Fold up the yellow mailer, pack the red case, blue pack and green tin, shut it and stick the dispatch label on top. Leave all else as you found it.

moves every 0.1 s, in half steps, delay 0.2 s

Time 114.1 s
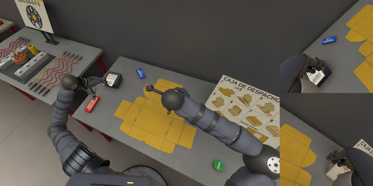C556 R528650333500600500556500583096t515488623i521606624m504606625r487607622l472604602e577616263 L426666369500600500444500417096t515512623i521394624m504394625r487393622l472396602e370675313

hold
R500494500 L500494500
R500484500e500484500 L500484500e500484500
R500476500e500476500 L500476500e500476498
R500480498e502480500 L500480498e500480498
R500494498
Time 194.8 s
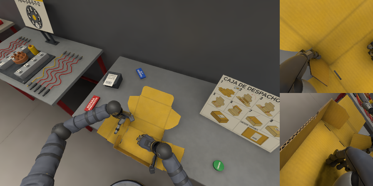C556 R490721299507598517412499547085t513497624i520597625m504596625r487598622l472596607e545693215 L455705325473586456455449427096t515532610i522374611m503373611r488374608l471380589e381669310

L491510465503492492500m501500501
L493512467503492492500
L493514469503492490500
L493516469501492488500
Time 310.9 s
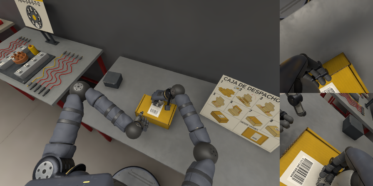C556 R510700358500600500410500544009t516534625i521558626m504557625r487558622l472560609e554661275 L483688337529535589516406532025t515473624i521433625m504433625r488433622l473431609e414627343

R498514500 L441482532
R500510498 L481494512
R499498492t500503499 L502502504
R494488483
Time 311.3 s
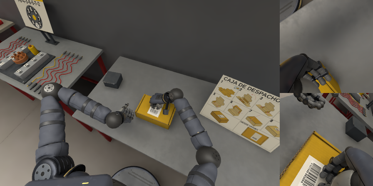C556 R508701354500600501411500545008t515535625i521557625m504557625r487558622l472560609e556663272 L463682347530534589515406531025t515473624i521433625m504433625r488433622l473431609e387623340

R483488468e522498484
R476496457 L498498498
R483510468t500499500
R495520487
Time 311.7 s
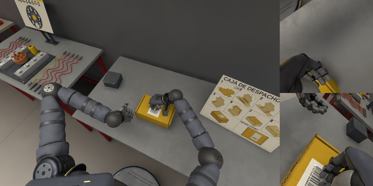C556 R507700352500600500410500545005t515537624i521557625m504557625r487558622l472560609e558663270 L464682348529534589516406531025t515473624i521433625m504433625r488433622l473431609e387623340

hold
R502506500
hold
hold
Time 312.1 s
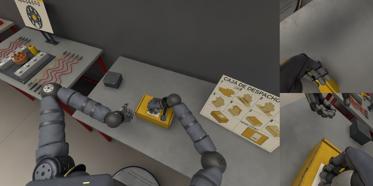C556 R504702346500600501410499544006t515537624i521557625m504557625r487558622l472560609e560665268 L464682348529534589516406531025t515473624i521433625m504433625r488433622l473431609e387623340

Rt500500501
hold
R502502500
R508480497
R519456490t500495500i500504500m500503500r500503500l501504500
R537446475t500487500i500512500m500512500r500512500l500510500
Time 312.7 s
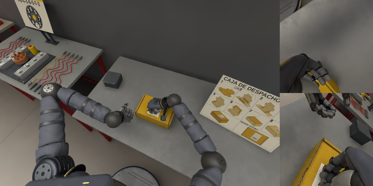C556 R504702346500600500410500544005t515538625i521557625m504557625r487558622l472560609e560665268 L464682347529534589516406531025t515473624i521433625m504433625r488433622l473431609e387623340

R554452461t500486500i500514500m500513500r501510500l500510500
R575462449m500510500r500510500l500509500
R586468442l500506500
R590474439e555484431
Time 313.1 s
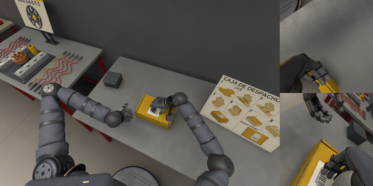C556 R511692341500600500410500545026t515527625i521567625m504567625r487567622l472568610e566661263 L463682348529534589516406531025t515473624i521433625m504433625r488433622l473431609e387623340

R588474438r500501500
R588472438
R588472438
R590472439
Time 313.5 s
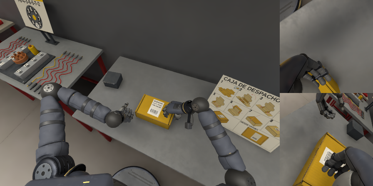C556 R530686329500600501411499545034t515522625i521572625m504572625r487572622l472574610e578659249 L464682348529534589516406531025t515473624i521433625m504433625r488433622l473431609e387623340

R584476444
R552484465
R517494488
hold
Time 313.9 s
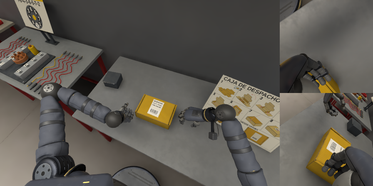C556 R549680315500600501410499545035t515522625i521572625m504572625r487572622l472574610e585656234 L464682348529534589516406531025t515473624i521433625m504433625r488433622l473431609e387623340

hold
hold
hold
hold
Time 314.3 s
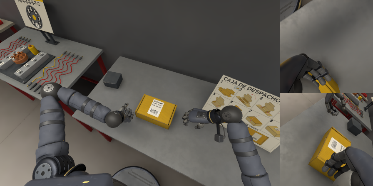C556 R551679314500600500410500544035t515522625i521572625m504572625r487572622l472574610e586655232 L464682348529534589516406531025t515473624i521433625m504433625r488433622l473431609e387623340

hold
hold
hold
hold
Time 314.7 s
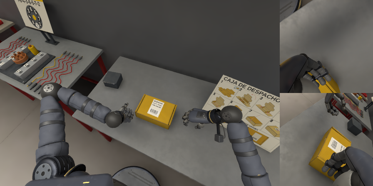C556 R552679314500600500410500544035t515522625i521572625m504572625r487572622l472574610e586655232 L464682348529534589516406531025t515473624i521433625m504433625r488433622l473431609e387623340

hold
hold
hold
hold
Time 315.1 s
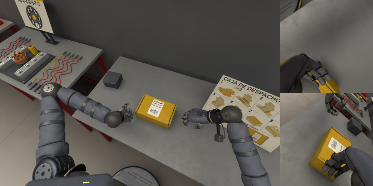C556 R552679314500600500410500544035t515522625i521572625m504572625r487572622l472574610e586655232 L464682348529534589516406531025t515473624i521433625m504433625r488433622l473431609e387623340

hold
hold
hold
hold
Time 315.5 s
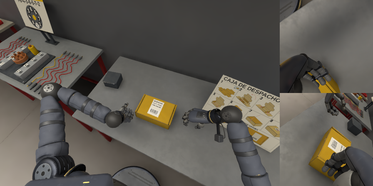C556 R552679314500600500410500544035t515522625i521572625m504572625r487572622l472574610e586655232 L464682348529534589516406531025t515473624i521433625m504433625r488433622l473431609e387623340

done
